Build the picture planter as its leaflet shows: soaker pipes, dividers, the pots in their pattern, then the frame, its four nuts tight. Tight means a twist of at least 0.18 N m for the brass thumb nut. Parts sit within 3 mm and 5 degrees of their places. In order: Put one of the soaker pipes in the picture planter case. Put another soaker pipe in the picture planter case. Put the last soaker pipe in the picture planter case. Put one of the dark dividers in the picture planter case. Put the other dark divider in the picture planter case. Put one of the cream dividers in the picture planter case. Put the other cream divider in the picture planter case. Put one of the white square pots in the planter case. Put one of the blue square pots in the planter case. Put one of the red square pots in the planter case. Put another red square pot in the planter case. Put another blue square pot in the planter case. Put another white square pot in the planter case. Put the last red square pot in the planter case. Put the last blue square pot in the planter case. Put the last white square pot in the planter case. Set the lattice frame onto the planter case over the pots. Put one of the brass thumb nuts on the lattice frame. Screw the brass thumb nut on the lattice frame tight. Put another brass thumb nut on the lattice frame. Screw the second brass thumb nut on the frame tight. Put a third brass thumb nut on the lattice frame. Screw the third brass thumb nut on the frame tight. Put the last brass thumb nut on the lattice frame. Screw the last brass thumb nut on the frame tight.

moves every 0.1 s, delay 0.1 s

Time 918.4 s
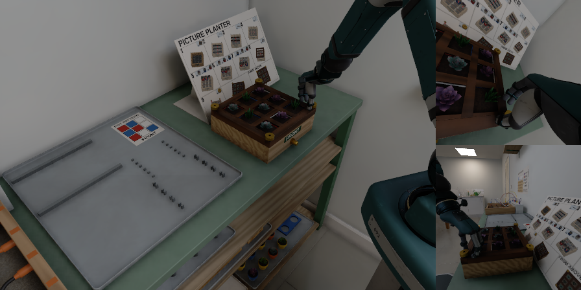C540 R571655489502600500487500599032t515522625i523569625m506569625e584533406

R519500494501503500500t499500500
R527502498499505500500
R531501497499506500500m499492498
R519501508t500499500m500495499
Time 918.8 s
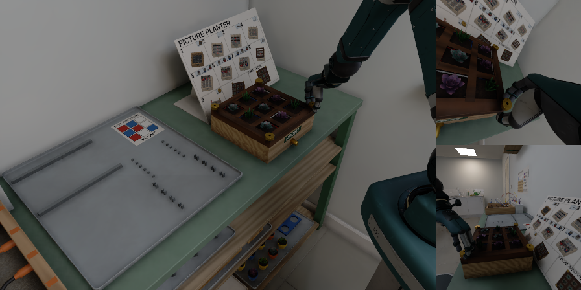C540 R579654484502600501492499600033t515525624i525576626m506571625e588530404

R499501523500500500500i499491499m500499500
R484501519500497500500
R479500505500496500500i500499500
R477499500500496500500i500501500m500501500
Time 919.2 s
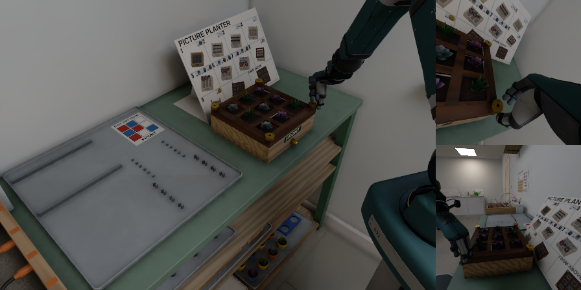C540 R578655490502600500491500600031t512523624i524568625m506568625e587533406

R478499504500496500500
R488500499t506506500
R503499489501500500500t504509500
R512499488501502500500
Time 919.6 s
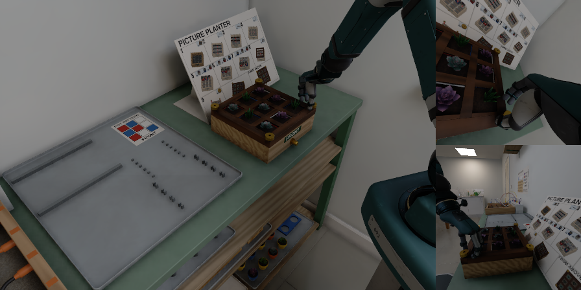C540 R572655490502600500487500599033t515521625i524569625m506569625e584534406

R513500495500503500500t500501500
R508501501t499499500
R503500501t498498500
hold
